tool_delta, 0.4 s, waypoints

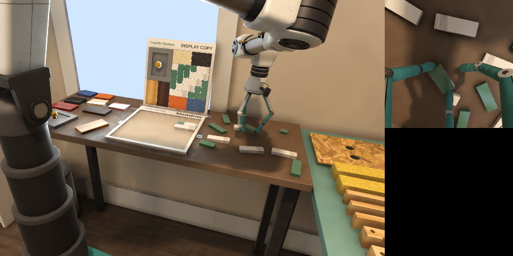R 232 434 845, -3 100 -3, -94 -2 34, 56, tips 0 -36 199, 26 15 198, -31 20 200. Base. Camera 477, 2 47 88, 100 -5 0

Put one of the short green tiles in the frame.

R516601503499499531485t500504499i500500500m504493499 B500500500
